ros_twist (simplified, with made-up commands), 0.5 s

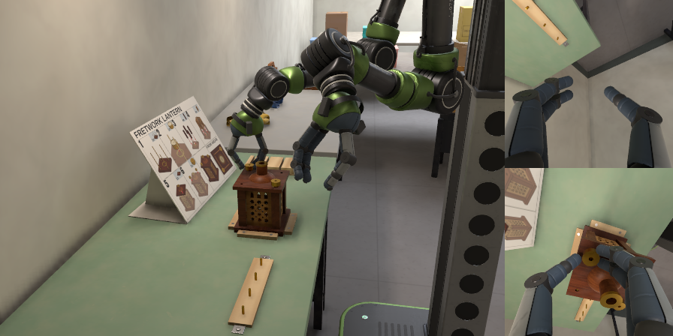R 507 115 941, 0 -1 -100, -92 -39 0, 22, tips 0 -20 145, 12 19 147, -12 20 147. L 272 558 1105, 25 43 -87, -78 62 9, 46, tips 0 32 146, 12 -31 146, -12 -31 147. Base. Camera 197 1335 1441, 22 -90 -38, -97 -23 -3

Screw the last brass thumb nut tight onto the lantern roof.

right_twist: {linear: {x: -0.003, y: -0.005, z: -0.003}, angular: {x: 0.00, y: 0.00, z: -1.09}}
right_gripper: {position: 0.015}
right_thumb: {thumb_x: 0.000, thumb_y: 0.001, thumb_z: -0.002}
right_index: {index_x: 0.000, index_y: 0.000, index_z: -0.002}
right_middle: {middle_x: 0.000, middle_y: -0.002, middle_z: -0.003}
left_twist: {linear: {x: 0.000, y: 0.000, z: 0.000}, angular: {x: 0.00, y: 0.00, z: 0.00}}
left_gripper: {position: 0.046}
left_thumb: {thumb_x: 0.000, thumb_y: 0.000, thumb_z: 0.000}
left_index: {index_x: 0.000, index_y: 0.000, index_z: 0.000}
left_middle: {middle_x: 0.000, middle_y: 0.000, middle_z: 0.000}
cmd_vel: {linear: {x: 0.000, y: 0.000}, angular: {z: 0.000}}
